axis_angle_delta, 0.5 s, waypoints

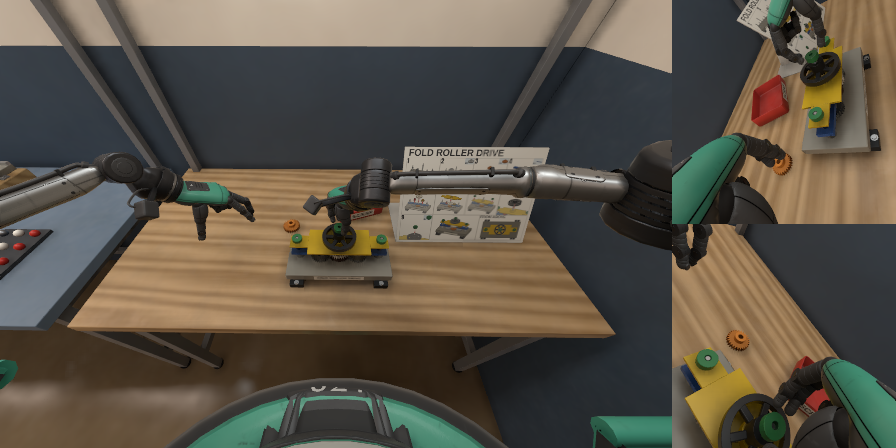R 463 -10 185, -1 -1 -100, 92 39 -1, 35, tips 15 22 124, 24 71 126, 6 72 126, -10 40 66, -22 39 59. L 449 265 195, 0 0 -100, -56 83 0, 96, tips 15 12 123, 24 -105 124, 6 -106 125, -10 -40 66, -22 -39 60. Base. Head 0 47. Camera 90 0 606, 66 0 -75, 0 -100 0

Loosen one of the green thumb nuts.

right position: 0.1 0.1 0.1; rotation: -0.01 -0.01 -1.00 61.0; gripper: 3.4; thumb: 0.0 0.0 0.0; index: 0.0 0.0 0.0; middle: 0.0 0.0 0.0; ring: 0.0 0.0 0.0; little: 0.0 0.0 -0.1
left position: 0.0 0.0 0.0; thumb: 0.0 0.0 0.0; index: 0.0 0.0 0.0; middle: 0.0 0.0 0.0; ring: 0.0 0.0 0.0; little: 0.0 0.0 0.0
base: 0.0 0.0 0.0
head: 0.0 -0.1
